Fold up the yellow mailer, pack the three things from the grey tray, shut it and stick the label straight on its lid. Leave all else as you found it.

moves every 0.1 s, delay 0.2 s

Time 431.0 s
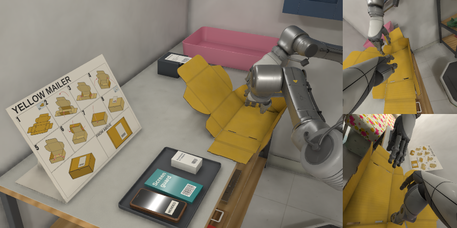C531 R584659556480594527420500440048t511506634i517596636m507547580r489544572e698621569 L583655493501600491496492400039t530395601i529345604m505335610r481344605e596608387

R501529500 L533496461496485500500
R501516500 L527497468497487500500
R501511500500500500500e499502494 L516499483498493500500
R501511500
R501510501
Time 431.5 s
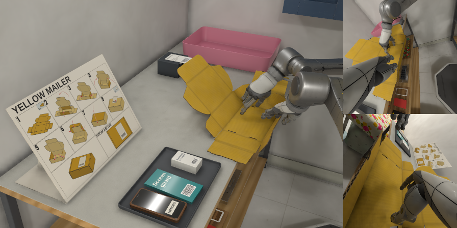C531 R584672555479594527420499440048t511506634i517596636m507547580r489544572e699622565 L597653477503599488519487403039t530395601i529345604m505335610r481344605e616609374

R501508500
R502508501
hold
L500499500
hold
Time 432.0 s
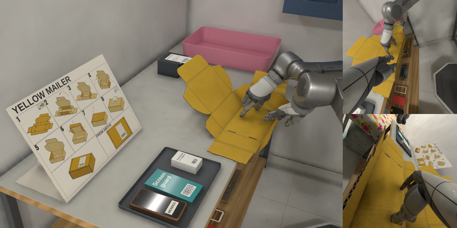C531 R583675555478594527420498440048t511506634i516595636m507547580r489544572e699622565 L598653477503599487519486403039t530395601i529345604m505335610r481344605e616609374

Ri501502500
hold
L506505495500499500500
L518515485500496500500
Ri501503500 L527524477500494500500
L528527475500494501500
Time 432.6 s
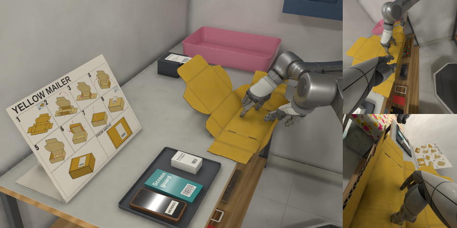C531 R583675555478594526420498440048t511506634i516594635m507547580r489544572e699622565 L600656474504599487521486403039t530395601i529345604m505335610r481344605e621608372

Ri502503500 L518531481500495501500
L501536493
L484530503
L472510506499500499500
L467493507498500499500
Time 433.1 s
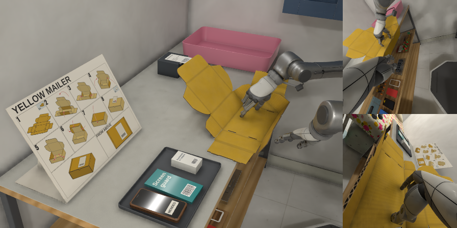C531 R584675555478594527420498440048t511507634i516595635m507547580r489544572e699622565 L605672467504599487528486405039t530395601i529345604m505335610r481344605e634607367

Ri502503500 L467486510498500500500
L469485515497500500500
L471485520497500499500r500500501
L474488524496502499500
Rt500499500i502503501 L476494528496504499500m499500500r500499500
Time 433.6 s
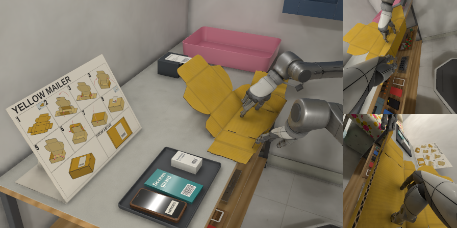C531 R583675555478594527420498440048t511507634i516595635m507547580r489544572e699622564 L589667473506598483528482406039t530395601i529345604m506336611r481344606e616609374

L479499531496506499500
L483499532496507499500m499499500r500499498
Rt500499499i502504500 L492498533495510500500m499498498r500498497
L505497533495512500500m500499499r500498498
L511496528495511500500i501498499
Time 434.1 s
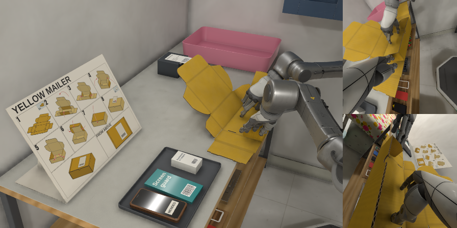C531 R583675555478594526420498440048t511506634i516595636m507547580r489544572e699622565 L579665488505596474516473405038t530395601i528347606m505335611r481345607e598611392

L508497515497506500500
Ri502504500 Lr500499498
R501507500t500499501i502504500 Lr500500499
L500495497501497499500i501499499r500501501
L498485493502490500500
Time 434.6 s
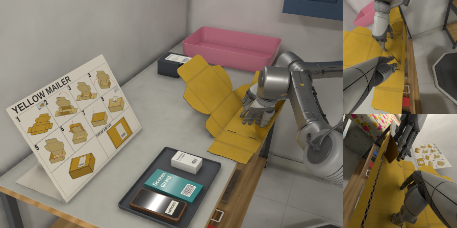C531 R583675555477594526420498440048t511506633i516595635m507547580r489544572e699622565 L582664495502595469506469405040t530395601i528345605m505334610r481343604e593612401

L494479489503485500500
L490480485504485501500
L481488483505489501500i501499498
Ri502505500 L468500480506495502500i500499499
L457509480508498502500
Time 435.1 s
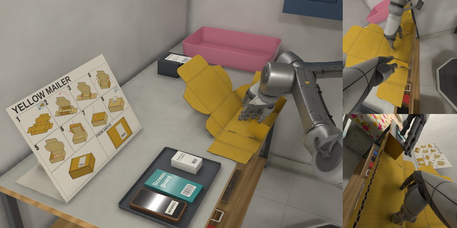C531 R583675555478594527420498440048t511507634i516595635m507547580r489544572e699622564 L577656489507597476526475407040t530395601i529344604m505334610r481343605e598611393

L454514483509500502500
L454517490509500503500
L455521498508500503500
L455524503508500503500
L456525506509500503500
